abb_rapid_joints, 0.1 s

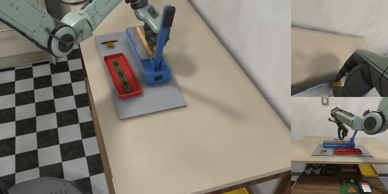R joints -34 27 78 -32 -99 77, 628 245 97, -5 7 -100, 64 -76 -9, 8, tips 17 37 147, 21 75 150, 8 54 76, -13 51 68. Torso joints 711. Camera 263 -754 838, 22 69 -69, 95 -31 -1
MoveAbsJ [-33.7,27.3,78.2,-32.3,-99.3,76.9], vmax, fine, tool0;
g_MoveTo 8.4;
Set_thumb [17.0,36.6,147.4];
Set_index [21.4,74.6,149.7];
Set_middle [8.3,53.6,76.5];
Set_ring [-13.3,50.9,67.9];
Set_torso [711.3];

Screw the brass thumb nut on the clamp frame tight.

MoveAbsJ [-35.9,32.5,67.5,-37.0,-105.4,93.7], vmax, fine, tool0;
g_MoveTo 0.0;
Set_thumb [22.3,46.9,145.4];
Set_index [22.6,61.7,145.6];
Set_middle [8.2,54.1,75.9];
Set_ring [-13.3,51.4,67.4];
